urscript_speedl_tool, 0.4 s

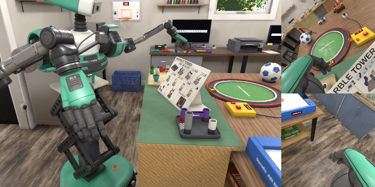R -121 265 464, 15 94 31, 37 24 -90, 96, tips 15 -12 123, 21 106 124, 4 106 125, -13 107 122, -28 104 102. L 294 273 1416, 1 100 -1, -100 1 -7, 56, tips 15 -11 124, 23 -82 126, 6 -82 125, -10 -40 66, -21 -39 59. Base. Camera 1338, 0 38 92, 100 0 0

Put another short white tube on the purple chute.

speedl(in_tool([0.000, 0.000, 0.000, 0.00, 0.00, 0.00]), a=5) # right
rq_move(0) # right
set_thumb([0.000, 0.000, 0.000]) # right
set_index([0.000, 0.000, 0.000]) # right
set_middle([0.000, 0.000, 0.000]) # right
set_ring([0.000, 0.000, 0.000]) # right
set_little([0.000, 0.000, 0.000]) # right
speedl(in_tool([-0.270, 0.010, 0.038, -0.01, -0.01, -0.03]), a=5) # left
rq_move(106) # left
set_thumb([0.000, 0.000, 0.000]) # left
set_index([0.000, 0.000, 0.000]) # left
set_middle([0.000, 0.000, 0.000]) # left
set_ring([0.000, 0.000, 0.000]) # left
set_little([0.000, 0.000, 0.000]) # left
set_base([0.000, 0.000, 0.000])
